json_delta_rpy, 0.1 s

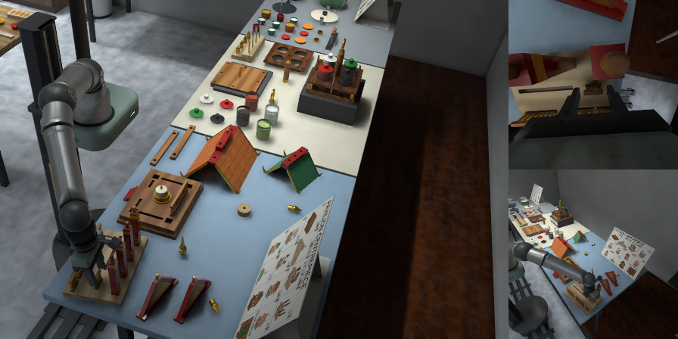R 412 -598 936, 14 3 -99, 17 -99 0, 50. Base. Camera 990 -1351 2149, -17 73 -66, 95 31 10

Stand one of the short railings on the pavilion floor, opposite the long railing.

{"arm": {"position": {"x": 0.1, "y": 0.0, "z": -1.0}}}
